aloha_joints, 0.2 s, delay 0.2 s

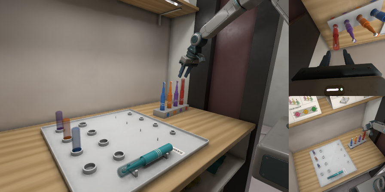R joints 32 31 19 93 -13 32 3, 665 -186 223, 43 -8 -90, 19 98 0, 41. Torso joints 584. Base. Camera 102 627 284, 73 -65 -21, -66 -75 3
[0.562, 0.544, 0.338, 1.630, -0.232, 0.550, 0.052, 0.37, 0.584, 0.000, 0.000, 0.000]

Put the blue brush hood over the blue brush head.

[0.482, 0.441, 0.354, 1.712, -0.227, 0.568, 0.103, 0.37, 0.584, 0.000, 0.000, 0.000]
